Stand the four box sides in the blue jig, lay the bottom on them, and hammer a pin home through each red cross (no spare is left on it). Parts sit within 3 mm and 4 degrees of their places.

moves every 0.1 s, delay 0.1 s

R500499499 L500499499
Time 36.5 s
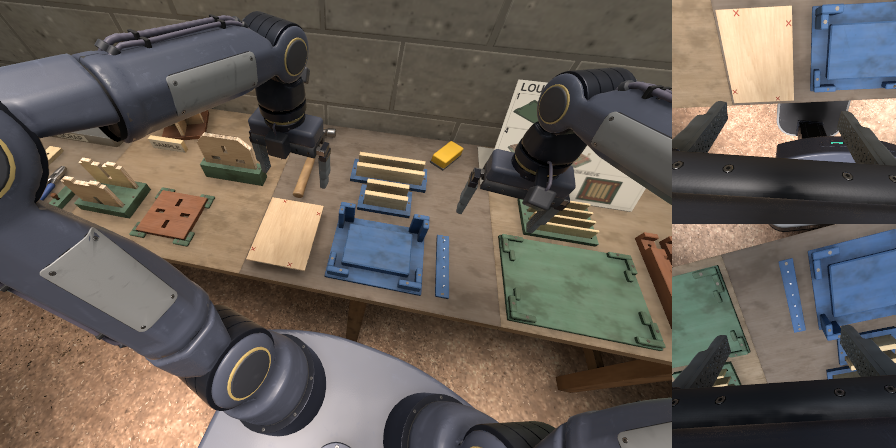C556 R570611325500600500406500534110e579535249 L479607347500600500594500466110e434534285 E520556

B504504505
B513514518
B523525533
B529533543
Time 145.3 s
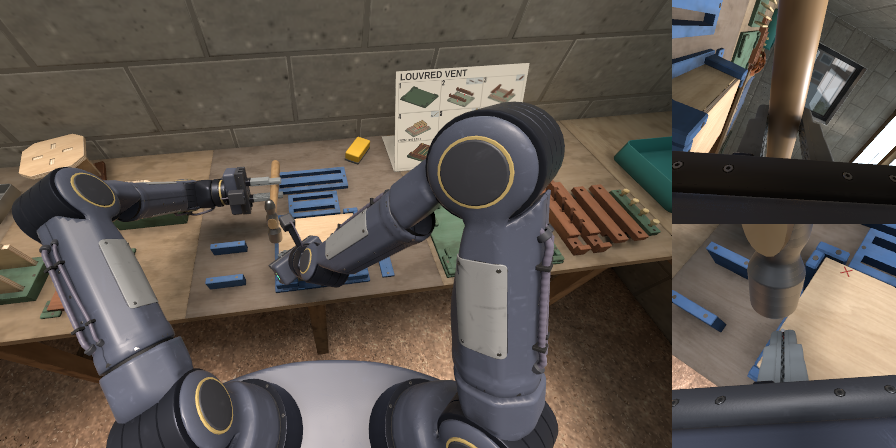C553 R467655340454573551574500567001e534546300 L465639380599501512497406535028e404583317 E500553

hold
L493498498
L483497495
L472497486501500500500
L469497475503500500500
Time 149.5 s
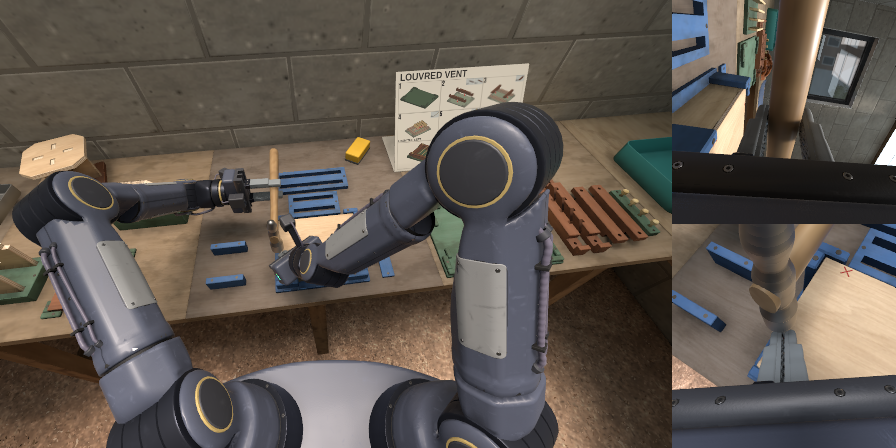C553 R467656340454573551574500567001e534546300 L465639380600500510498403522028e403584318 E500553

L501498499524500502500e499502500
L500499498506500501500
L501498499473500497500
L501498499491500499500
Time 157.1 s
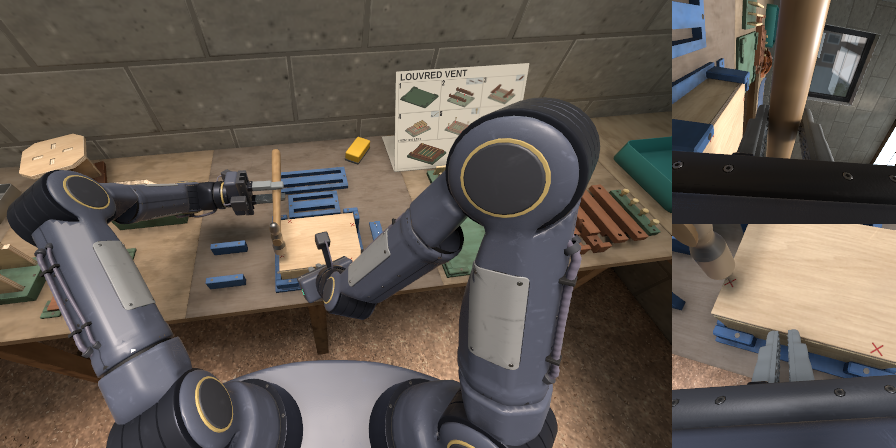C553 R486658332470574559589500546008e536543295 L467638378600500509498402522028e403583317 E500553

L501500499524500503500e499501500
L500499499507500501500
L501494498473500497500
L501497499491500499500
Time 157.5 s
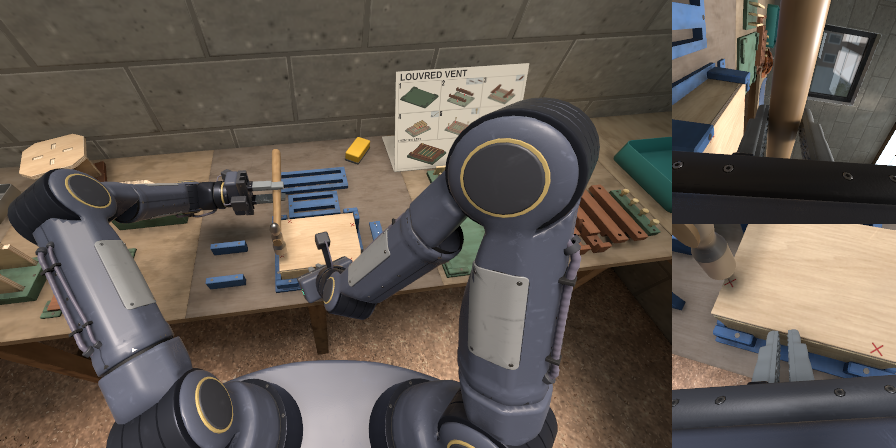C553 R486658332470574559589500546008e536543295 L467638377600500509499402521028e403582317 E500553

L500503500523500502500
L501499499507500500500
L502492497473500497500
L502496498491500499500
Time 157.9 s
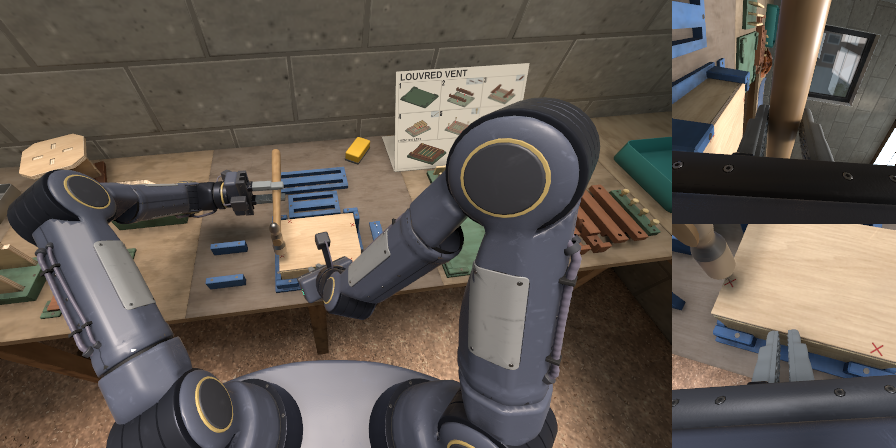C553 R486658332470574559589500546008e536543295 L467637377600500509498402521028e403582317 E500553

L500505501523500502500
L500500499507500501500
L502488496473500497500
L502495498492500499500e504496501
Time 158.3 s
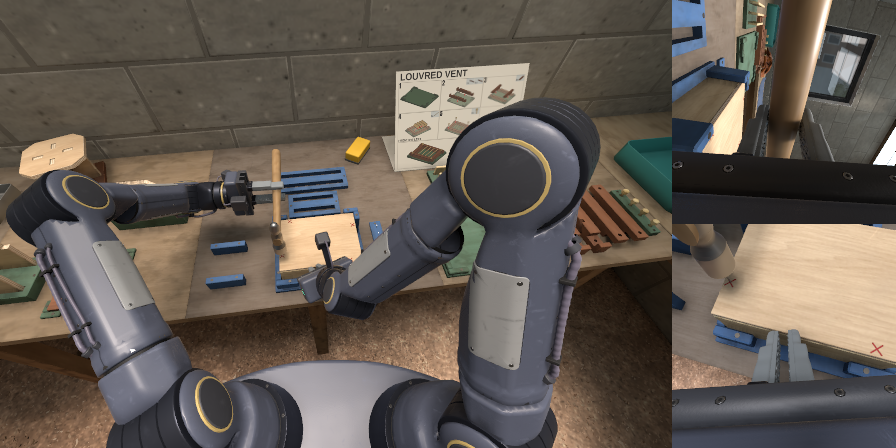C553 R486658332470574559589500546008e536543295 L467637377600500509498402522028e403581316 E500553

L500508502523500502500e499509504
L500501499506500501500
L502486495474500498500
L502494497492500499500
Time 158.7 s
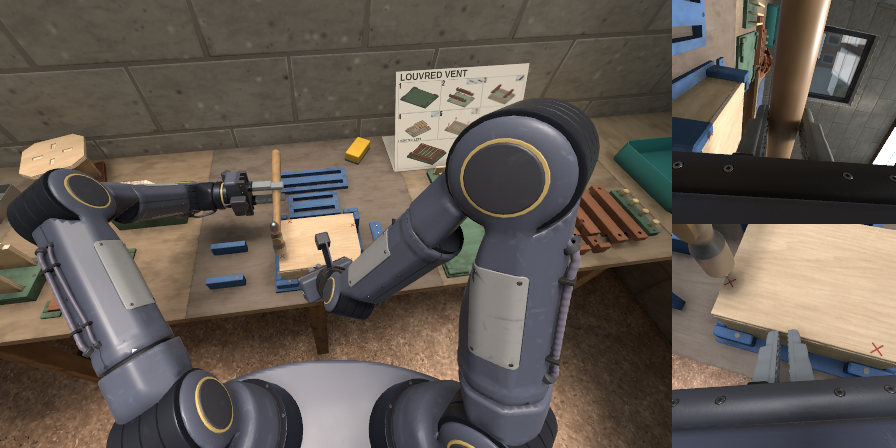C553 R486658332470574559589500546008e536543295 L467636377600501509499403522028e403581316 E500553

L500512503524500502500
L499509503507500500500
L501492499470500497500
L503488497468500497500
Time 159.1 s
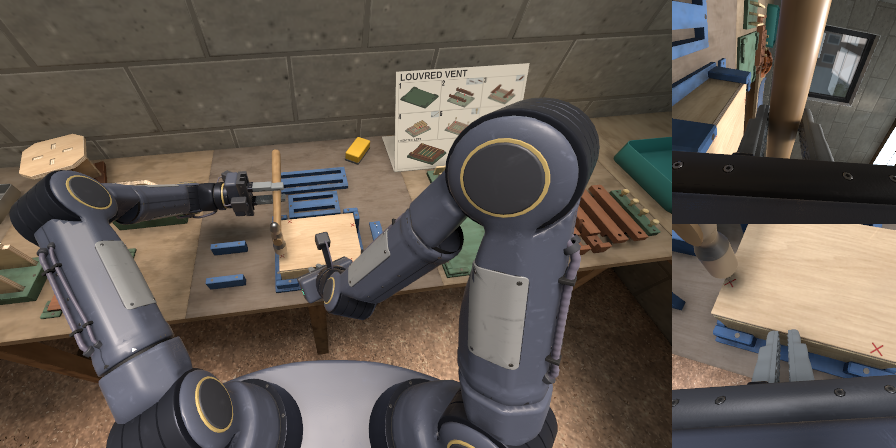C553 R486658332470574559589500546008e536543295 L467638377600500509498403524028e403582317 E500553

L502494498485500499500
hold
hold
L504481492
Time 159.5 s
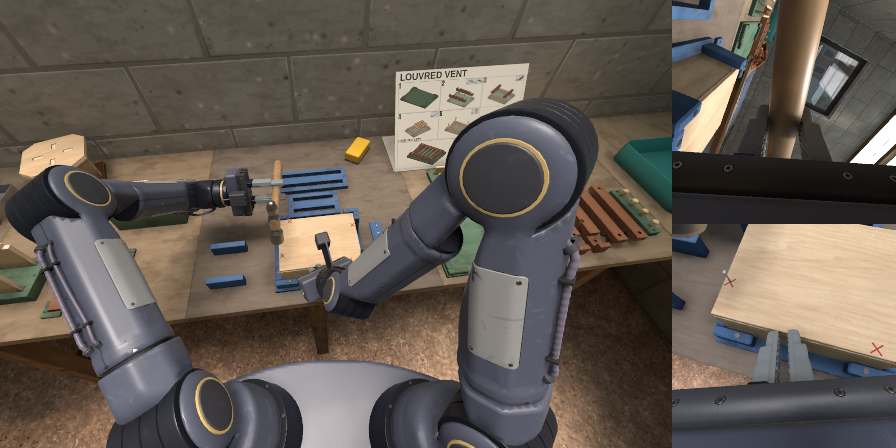C553 R486658332469574559589500546008e536543295 L467637377600501509498406535027e404581317 E500553

L506471487503500500500
L501500497523501502500
L496535509537501503500e496533515
R500500501 L499506501508500500500
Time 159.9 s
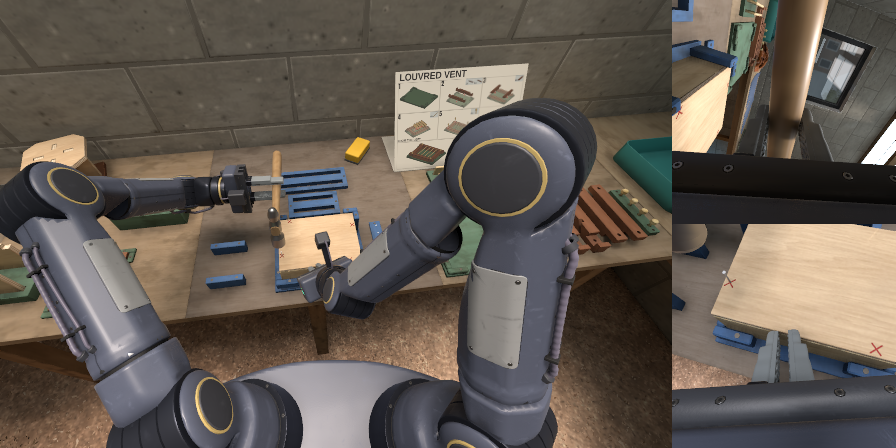C553 R486658333470574560589500546008e536543295 L467638377600501508500400505027e402583317 E500553

L506460487473499497500
L503486494492500500504
L496537509523501502500
L498512503506500500504
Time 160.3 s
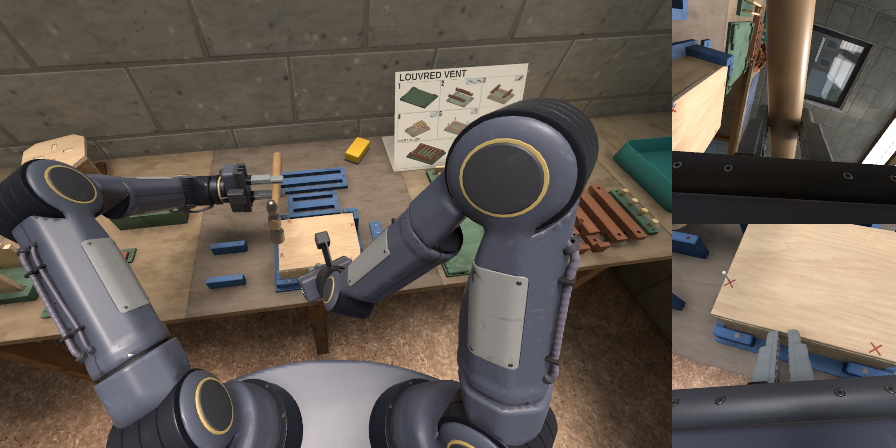C553 R486657333470574560589500546008e536543295 L467637376600501508500400507028e402582317 E500553

L506459486475499497504
L504482492492500500500
L496538510522501502504
L498518505508501500504
